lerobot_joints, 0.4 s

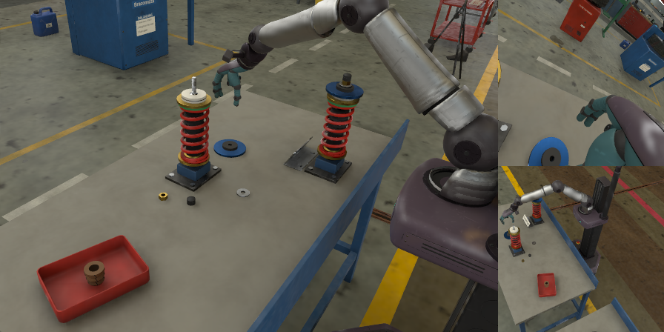R joints 8 56 -14 61 24 29 -15, 756 -157 941, -1 3 -100, 97 -24 -2, 65, tips 15 7 125, 24 87 126, 6 87 125, -10 40 66, -22 39 59. Torso joints 695. Base. Camera 65 869 1502, 42 -72 -55, -84 -54 7
{"j1.pos": 7.7, "j2.pos": 56.2, "j3.pos": -13.5, "j4.pos": 61.1, "j5.pos": 23.8, "j6.pos": 28.6, "j7.pos": -14.9, "grip.pos": 68, "thumb_x.pos": 14.9, "thumb_y.pos": 6.6, "thumb_z.pos": 124.6, "index_x.pos": 23.6, "index_y.pos": 87.1, "index_z.pos": 125.5, "middle_x.pos": 6.2, "middle_y.pos": 87.0, "middle_z.pos": 125.3, "ring_x.pos": -9.9, "ring_y.pos": 39.7, "ring_z.pos": 66.0, "little_x.pos": -21.8, "little_y.pos": 38.7, "little_z.pos": 59.3, "t1.pos": 694.9, "forward.pos": 0.0, "left.pos": 0.0, "turn_left.pos": 0.0}

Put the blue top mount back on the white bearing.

{"j1.pos": 10.9, "j2.pos": 66.7, "j3.pos": -10.8, "j4.pos": 59.9, "j5.pos": 24.7, "j6.pos": 17.7, "j7.pos": -16.7, "grip.pos": 69, "thumb_x.pos": 14.4, "thumb_y.pos": 6.0, "thumb_z.pos": 124.5, "index_x.pos": 23.0, "index_y.pos": 87.5, "index_z.pos": 125.5, "middle_x.pos": 6.2, "middle_y.pos": 86.9, "middle_z.pos": 125.3, "ring_x.pos": -9.9, "ring_y.pos": 39.6, "ring_z.pos": 66.0, "little_x.pos": -21.6, "little_y.pos": 38.8, "little_z.pos": 59.3, "t1.pos": 694.9, "forward.pos": -0.1, "left.pos": 0.1, "turn_left.pos": 0.0}
